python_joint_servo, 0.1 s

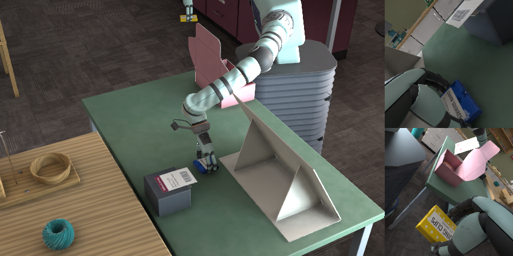R joints 71 93 -51 123 146 -72 -28, 411 -219 944, 0 0 -100, 0 100 0, 44, tips 13 11 104, 18 68 105, 3 68 105. L joints 74 88 -91 56 -128 87 -99, 447 722 816, 0 0 -100, 40 -92 0, 60, tips 13 0 105, 18 -72 105, 3 -73 105. Torso joints 163. Base. Camera 618 1976 1901, -8 -80 -59, -99 10 0
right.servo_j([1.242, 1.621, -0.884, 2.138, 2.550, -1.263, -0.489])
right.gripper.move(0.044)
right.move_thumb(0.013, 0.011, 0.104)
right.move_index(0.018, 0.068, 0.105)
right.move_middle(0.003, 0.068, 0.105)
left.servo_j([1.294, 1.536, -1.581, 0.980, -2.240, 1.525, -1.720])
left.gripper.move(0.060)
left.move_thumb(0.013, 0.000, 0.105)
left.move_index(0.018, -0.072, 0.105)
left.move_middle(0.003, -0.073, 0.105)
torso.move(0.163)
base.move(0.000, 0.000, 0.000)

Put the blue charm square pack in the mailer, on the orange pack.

right.servo_j([1.242, 1.623, -0.883, 2.139, 2.550, -1.262, -0.490])
right.gripper.move(0.030)
right.move_thumb(0.014, 0.034, 0.099)
right.move_index(0.017, 0.054, 0.103)
right.move_middle(0.004, 0.059, 0.103)
left.servo_j([1.419, 1.617, -1.601, 1.114, -2.330, 1.697, -1.736])
left.gripper.move(0.045)
left.move_thumb(0.014, -0.023, 0.104)
left.move_index(0.017, -0.058, 0.104)
left.move_middle(0.003, -0.063, 0.104)
